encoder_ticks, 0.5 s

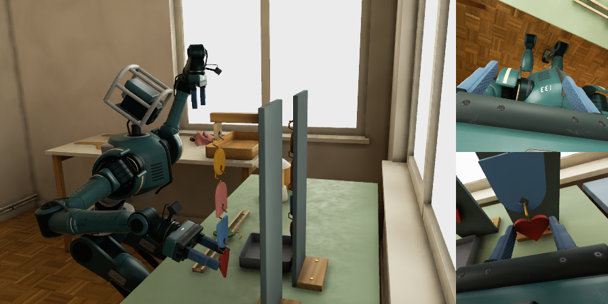R joints 125 102 -118 94 -100 26 3, 506 -620 144, 94 -14 -32, -14 -99 1, 56. L joints 167 32 -108 89 155 -115 62, 248 146 411, 0 0 -100, 0 -100 0, 110. Torso joints 175. Base. Camera 719 -1443 599, -21 95 -23, 98 21 -3
3475,3206,704,3113,913,2342,2081,56,3946,2409,817,3064,3816,738,2757,110,175,0,0,2048

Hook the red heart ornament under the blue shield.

3476,3205,703,3110,915,2341,2079,76,3946,2409,817,3064,3816,738,2757,110,175,0,0,2048
